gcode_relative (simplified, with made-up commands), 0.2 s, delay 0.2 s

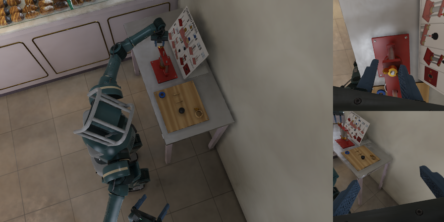R 176 -397 545, 69 60 -40, 72 -55 43, 110. L 448 594 219, -1 0 -100, 96 -28 -1, 37. Base. Camera 193 -478 1819, 10 35 -93, 97 -26 1

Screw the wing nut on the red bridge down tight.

T2 G91 G1 X-1.7 Y-1.7 Z-0.8 A0.2 B-0.2 C0.5 S37.8
